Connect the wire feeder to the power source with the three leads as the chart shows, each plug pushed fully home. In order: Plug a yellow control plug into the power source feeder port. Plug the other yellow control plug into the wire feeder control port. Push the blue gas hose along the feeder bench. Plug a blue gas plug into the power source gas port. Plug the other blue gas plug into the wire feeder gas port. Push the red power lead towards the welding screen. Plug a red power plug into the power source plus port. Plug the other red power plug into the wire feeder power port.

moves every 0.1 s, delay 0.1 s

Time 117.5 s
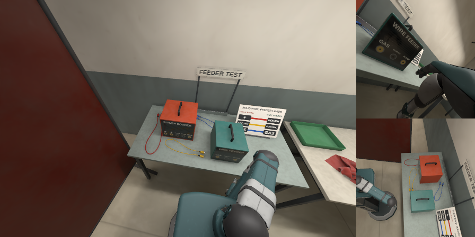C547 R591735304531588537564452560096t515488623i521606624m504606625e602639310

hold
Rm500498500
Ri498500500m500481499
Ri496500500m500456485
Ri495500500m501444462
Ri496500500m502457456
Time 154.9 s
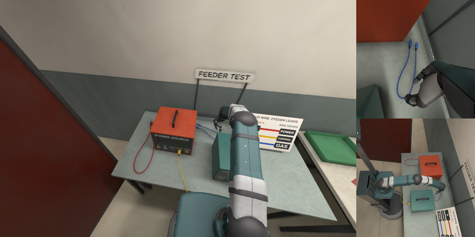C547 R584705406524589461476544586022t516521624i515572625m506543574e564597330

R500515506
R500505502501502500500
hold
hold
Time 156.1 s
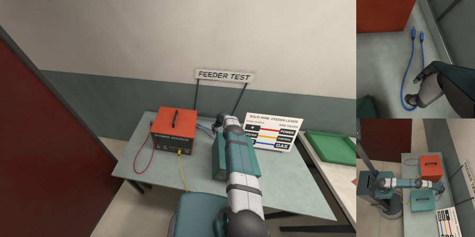C547 R584727408520588456480547586022t516521624i515572625m506543574e565621333

R500514500
R500510500
R500505500
R500502500
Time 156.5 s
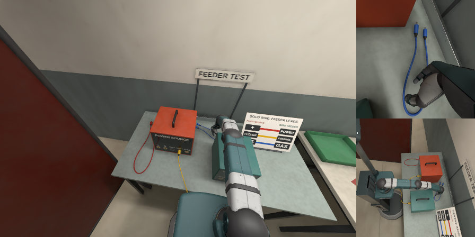C547 R584731408520588456479548586022t516521624i515572625m506543574e565627333

hold
hold
R498500494499500500500
R495500487498499500500
R493500481497497500500
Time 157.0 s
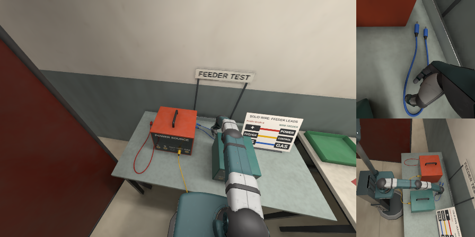C547 R583731406520587456479548585022t516521624i515572625m506543574e565623333

R491499478495493500500
R487499478492487501500
R482499480490481501500
R479499486489478501500
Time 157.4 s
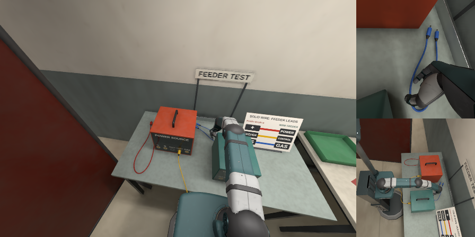C547 R579731397527583452467555577021t516521624i515572625m506543574e562617334

R478499493490476502500
R476500495490475502500
R474500494490476502500
R474500488491481502500
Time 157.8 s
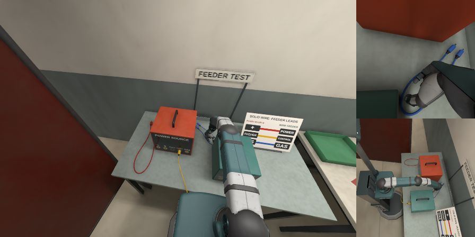C547 R570730394542577452442563552021t516521624i515572625m506543574e556622335

R476500482492487502500
R482499476495493501500
R487500472497496500500
R490500470
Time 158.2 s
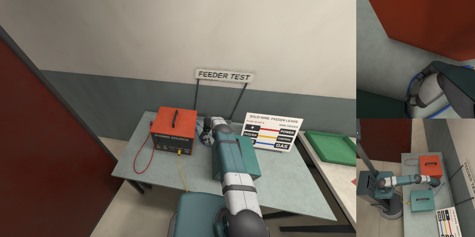C547 R561730386549574454433566535021t516521624i515572625m506543574e551615335

R491500469499498500500
R492499470i500499500
R493499470499499500500
R493500469499499500500
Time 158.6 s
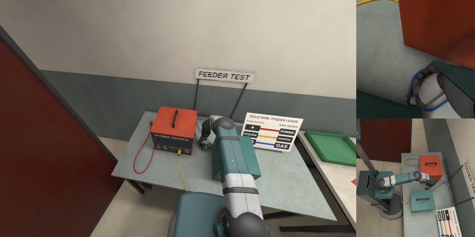C547 R556730373550574454432566533021t516521624i515572625m506543574e549604334

R493500469500498500500
R493500469
R494500469500499500500
R494500470499498500500
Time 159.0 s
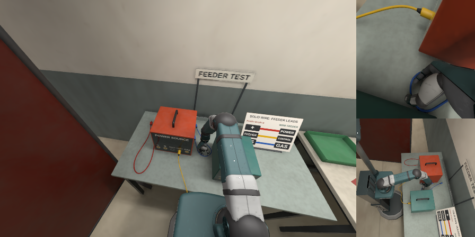C547 R553730360551574456432566531021t516521624i515572625m506543574e547596333

R494500470499498500500
R494500469500498500500
R494500468500498500500
R494499469
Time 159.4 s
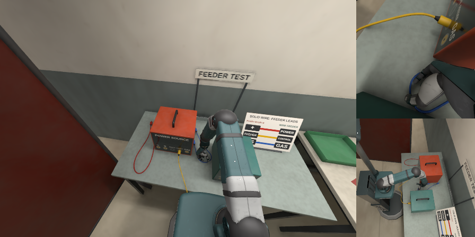C547 R550730347552574457431566529021t516521624i515572625m506543574e545591331

R494500470499498500500i500499500
R494500469499497500500
R494500469
R495500473500498500500
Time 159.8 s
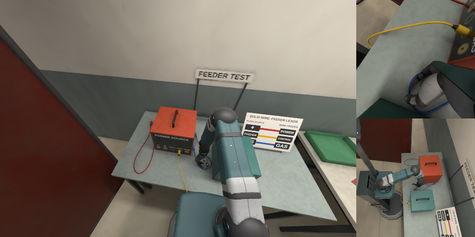C547 R548730334554573458430566526021t516521624i515572625m506543574e542587330

R496500478500498500500
R498500487
hold
hold
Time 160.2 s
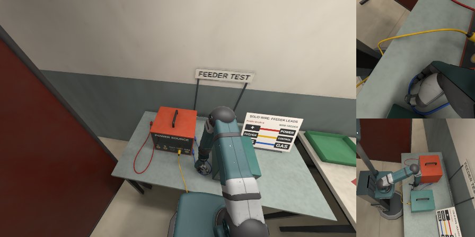C547 R546730327554573460429566525021t516521624i515572625m506543574e541586329

hold
hold
R495500494499498500500
R491500488499496500500i500500499
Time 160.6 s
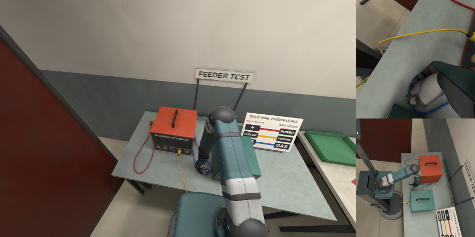C547 R546730326554573459429566525021t516521624i515572625m506543574e540586329

R488500481498495500500i500500499
R489500476498494500500i500501500
R491500473498494500500i500500501
R493500473498495500500i500500501
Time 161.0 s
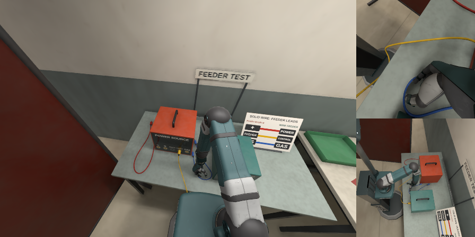C547 R541730318558572462428567517021t516521624i515572625m506543574e533586328

R495500473497495500500
R496500472497495500500
R496500474498495500500
R496500476498495499500
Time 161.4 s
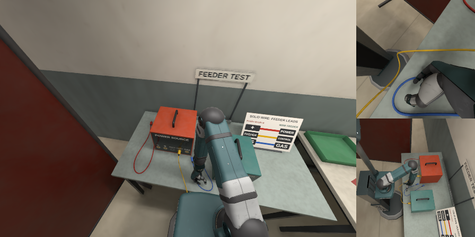C547 R538730306561571464427568510021t516521624i515572626m506543574e528586328

R497500480498496499500
R498500485498496500500
R499500492499498500500
R500500497
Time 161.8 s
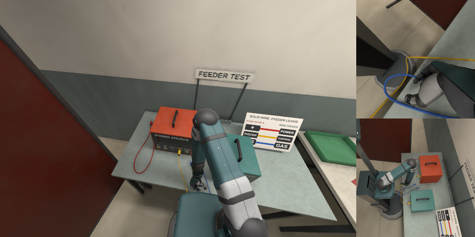C547 R537730299564570467427568503021t516521624i515572626m506543574e523587327

hold
hold
R493500503500495500500i500500499
R485500506500489501500
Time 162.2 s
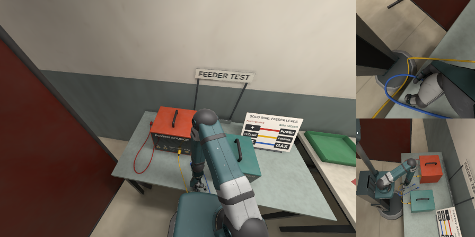C547 R537730299564569467427568503021t516521624i515572626m506543574e522587326

R477500509499484501500
R473500510499481502500
R472500510499480502500i500500501
R472500509499481502500
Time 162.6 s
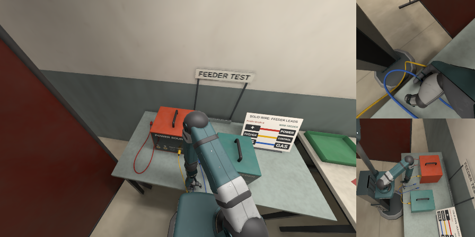C547 R527730303569571482427567484021t516521624i515572625m506543574e509587321

R472500509499482502500
R472501508499483502500
R476501507499485502500
R480500506499488501500
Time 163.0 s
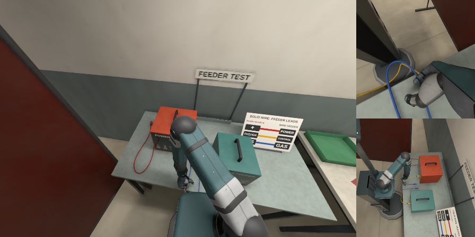C547 R514731307569572500432565465021t516521624i515571626m506543574e499587315

R484500505499491501500
R489499504500494501500
R496493504
R503485503500501500500
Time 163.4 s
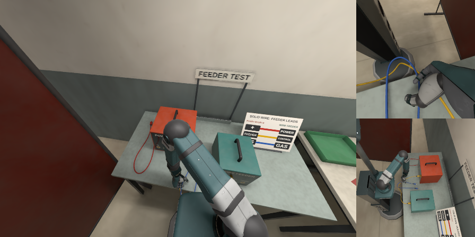C547 R508730309568573508436564456021t516521624i516571626m506543574e496586313

R508479503500503500500
R510474505500504500500
R515468508500507500500
R519465510500509500500
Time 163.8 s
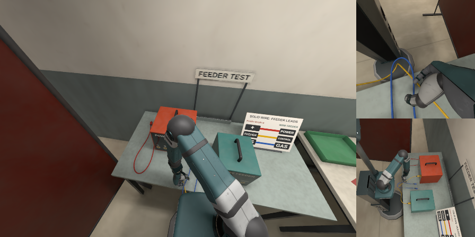C547 R512721311568573504434563459021t516521624i515572626m506543574e504576312

R521466511500510500500
R519470510499510499500
R515476508499508499500
R511482506500506500500
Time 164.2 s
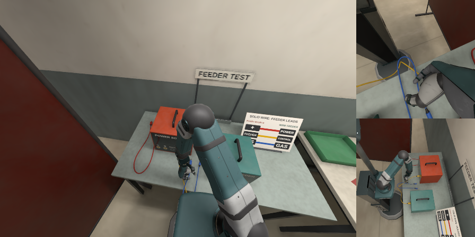C547 R521707315568573494429563469021t516521624i515572626m506543574e516565310

R505489503500504500500
hold
hold
hold
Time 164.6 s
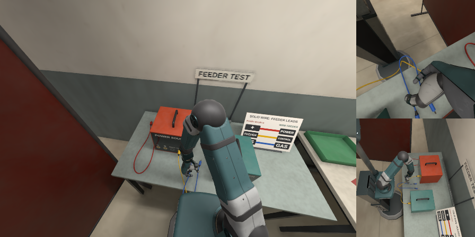C547 R523703317568573491428563472021t516521624i515572626m506543574e518563309

hold
hold
B500500502
B499500507
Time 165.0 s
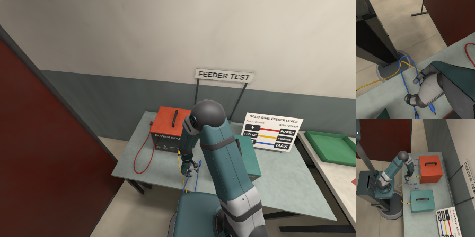C547 R523703316568573491428563472021t516521624i515572626m506543574e518563309

B498500516
B497500525
B497500533
B496500540
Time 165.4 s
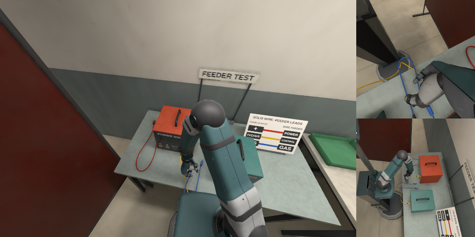C547 R523703316568573491428563472021t516521624i515572626m506543574e517563309

B495500548
B494500555
R499500499 B493500561
B492500566
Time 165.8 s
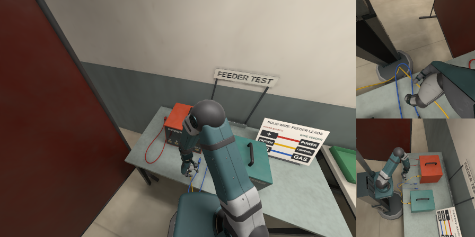C547 R523703316568573491428563472021t516521624i515572626m506543574e516563308

B492499572
B492499576
R500500500500499500500 B491499579
R500500500 B491499582
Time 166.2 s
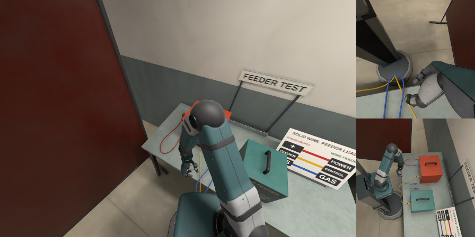C547 R523703316568573491428563472021t516521624i515572626m506543574e516563308

R500499499500500500500 B491499583
B491499584
B490499585
B490499584
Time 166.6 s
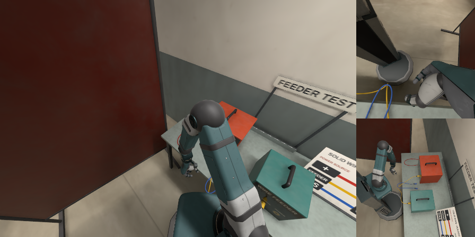C547 R522703316568573492428563472021t516521624i515572626m506543574e515563308

B491499582
B492499580
B492499577
B492499573
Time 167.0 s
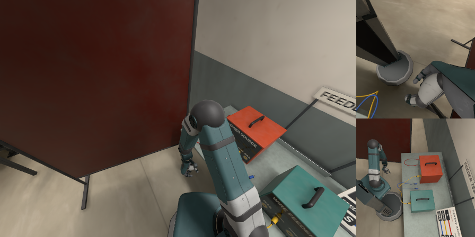C547 R522703316568573492428563472021t516521624i515572626m506543574e516563308

B492499567
B493499562
B494500555
B495500549
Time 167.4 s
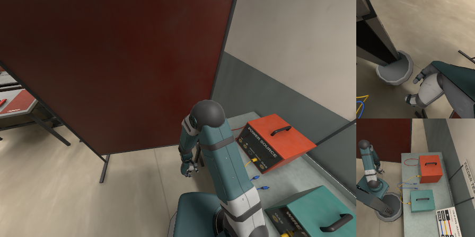C547 R522703316568573492428564472021t516521624i515572626m506543574e516563309

B495500542
R501500500 B496500535
B497500527
B498500519
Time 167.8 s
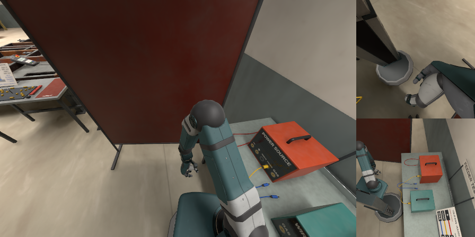C547 R523703316568573492428563472021t516521624i515572626m506543574e517563309

R501500501 B499500510
B497500500
B488500489
R501500500 B474500476
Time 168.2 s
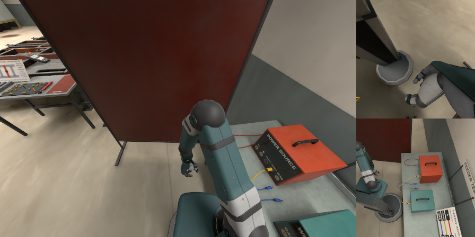C547 R523703316568573492428563472021t516521624i515572626m506543574e518563308

B460501464
R501499497 B450502454
B442503448
R500500500500501500500 B438503446
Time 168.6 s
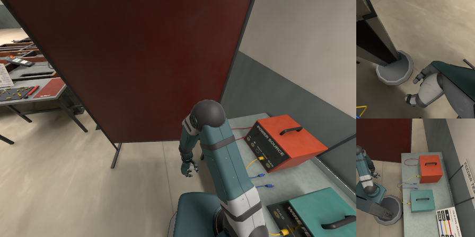C547 R523703316568573492428563472021t516521624i515572626m506543574e519563307

B437503446
B439503448
B445502453
B454502461
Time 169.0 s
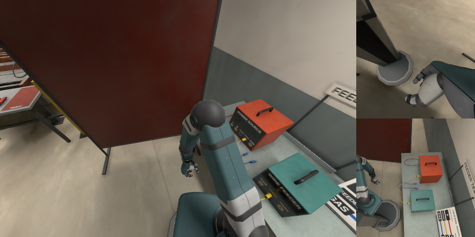C547 R523703317568573491428563472021t516521624i515572626m506543574e519563308

B465501470
B479501482
B492500494
hold
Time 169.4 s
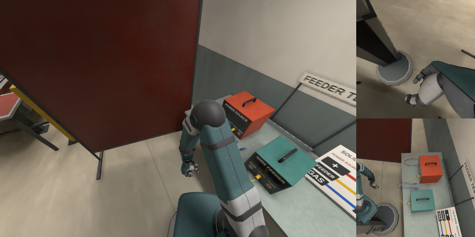C547 R523703317568573491428564473021t516521624i515572626m506543574e518563310

hold
R499500499
hold
R500500500
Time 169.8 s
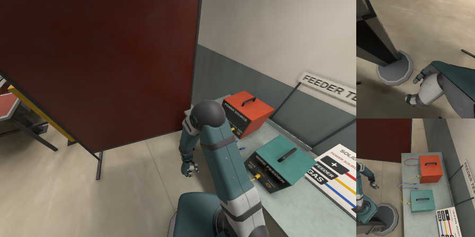C547 R523703316568573491428564472021t516521624i515572626m506543574e518563310

hold
hold
hold
R509500507504505502500i500498499
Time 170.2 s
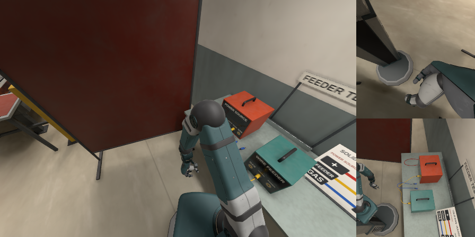C547 R523703316568573491428564472021t516521624i515572626m506543574e518563310

R519500515508510503500t500507499i501491498m500500499
R528500522513515504500t500503501i500498500m500500501
R533501526516517505500t500510498i501490498m500500499
R535501528518518504500t499499501i499503501m500500501
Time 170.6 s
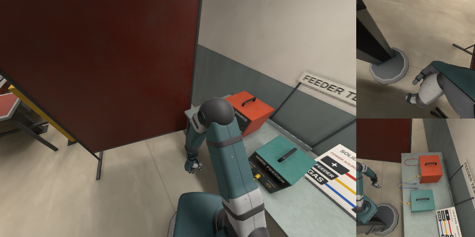C547 R532704323563577491422562494015t516525624i516567625m506543574e530560311

R536501529519517503500
R538500530520517503500
R540501531520516502500
R541501532521515501500
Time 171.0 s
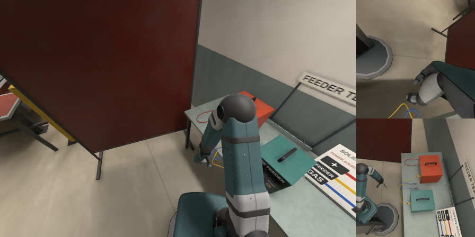C547 R547704336557582497423555530016t515525625i515569625m506543574e543559312

R542502532522515500500
R542502532521514499500
R543502532521513498500
R542502532521512498500
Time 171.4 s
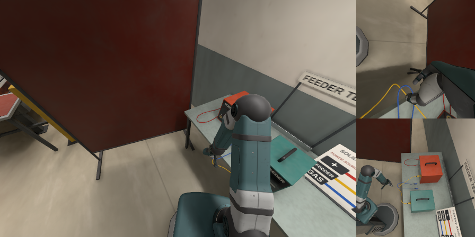C547 R564705350558581509432542561017t515525625i515569625m506543574e554563315

R542503532522511497500
R542505532521510496500
R541506532520509496500
R540507532519508496500
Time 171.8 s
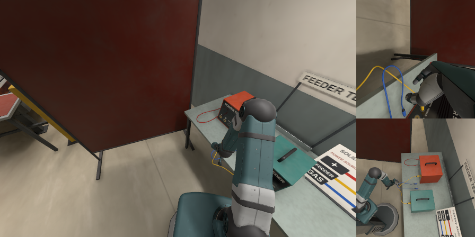C547 R582706364564574522445523581017t515524625i515569626m506543574e564572320

R540509532518508496500
R539513532517507496500
R538516531514506496500
R533521528509505497500
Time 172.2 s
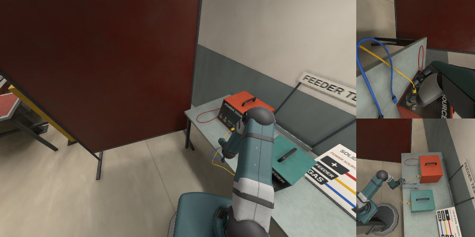C547 R599710378570564532456504590017t515524625i515569626m506543574e573587324

R528525524504504498500
R522524519
R515519515501502500500
R507511508
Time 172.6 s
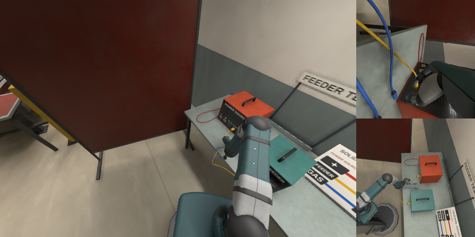C547 R611719387573560531461500592017t515524625i515569626m506543574e578600326

R502504503500500500500
hold
hold
R507504503500501500500
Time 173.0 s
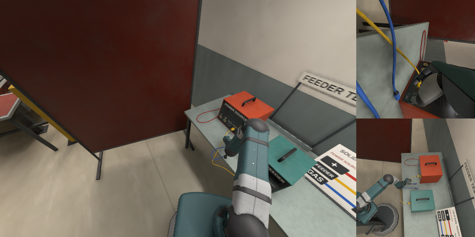C547 R612721388574560531461500592017t515524625i515569626m506543574e578601327

R515507505500502500500
R519510506500503500500
R520512507500503500500
R520514507500503500500
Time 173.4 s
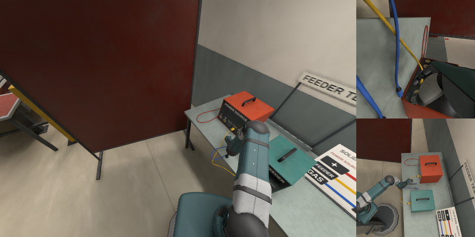C547 R619725391575560528464500593017t515524625i515569626m506543574e582606326

R517516506500502500500
R511516504500501500500
R506515502500501500500
R503512501
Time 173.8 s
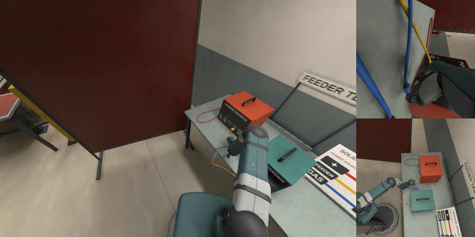C547 R625732392575560526467500594017t515524625i515569626m506543574e584614326

R502509501
R501505500
hold
hold
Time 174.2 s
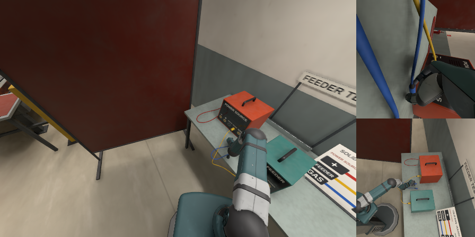C547 R626735392575560526467500594017t515524625i515569626m506543574e584617326

Rt500506500i500495500
hold
Rt500506500i500494500
Rt500505500i500494500
Rt500505500i500494500
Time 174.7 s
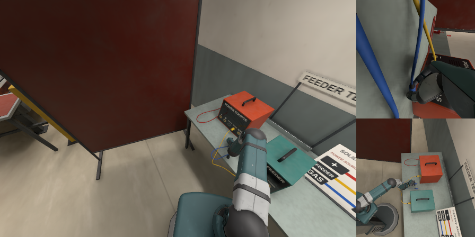C547 R625735392575560526467500594007t515531625i515563626m506543574e584617326

Rt500505500i500494500
Rt501507498i501493498
Rt502518493i503481492m500500497
Rt504529487i506471486
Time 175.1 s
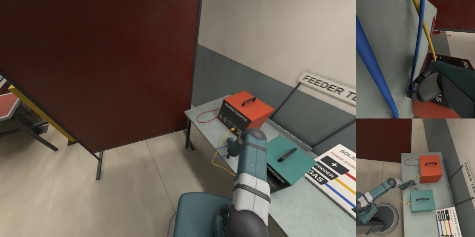C547 R625735392575560526467500594004t515533625i515560626m506543574e584616326

Rt504531486i506470485m500500497
Rt504532486i506470485m500500497
Rm500500497
Rm500500497
Rm500500497
hold
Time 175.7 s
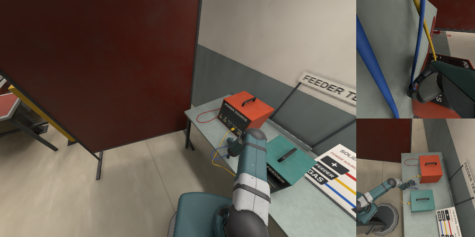C547 R625735392575560526467500594003t515534624i516560625m506544568e584617326

Rm500500497
R499496501
R499491502m500500497
R499487502
R498484502
